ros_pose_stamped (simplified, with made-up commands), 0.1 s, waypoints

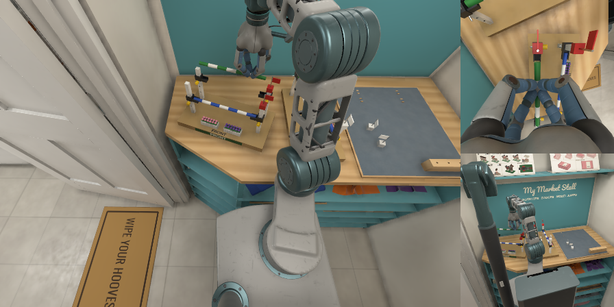R 581 58 222, 0 0 -100, -36 93 0, 9, tips 0 -13 156, 14 0 157, 0 15 156, -13 0 156. Base. Camera 7 160 673, 50 -3 -87, -5 -100 0
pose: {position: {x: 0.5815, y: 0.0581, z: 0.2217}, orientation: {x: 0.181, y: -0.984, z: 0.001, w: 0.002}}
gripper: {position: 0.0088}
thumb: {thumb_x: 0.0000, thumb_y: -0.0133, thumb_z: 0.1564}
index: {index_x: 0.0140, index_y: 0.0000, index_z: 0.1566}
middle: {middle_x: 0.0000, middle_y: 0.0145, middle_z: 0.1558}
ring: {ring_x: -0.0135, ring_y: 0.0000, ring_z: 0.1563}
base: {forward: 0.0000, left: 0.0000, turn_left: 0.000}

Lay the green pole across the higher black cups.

pose: {position: {x: 0.5793, y: 0.0580, z: 0.1936}, orientation: {x: 0.180, y: -0.984, z: -0.001, w: -0.001}}
gripper: {position: 0.0000}
thumb: {thumb_x: 0.0000, thumb_y: -0.0074, thumb_z: 0.1534}
index: {index_x: 0.0040, index_y: 0.0000, index_z: 0.1515}
middle: {middle_x: 0.0000, middle_y: 0.0066, middle_z: 0.1517}
ring: {ring_x: -0.0046, ring_y: 0.0000, ring_z: 0.1519}
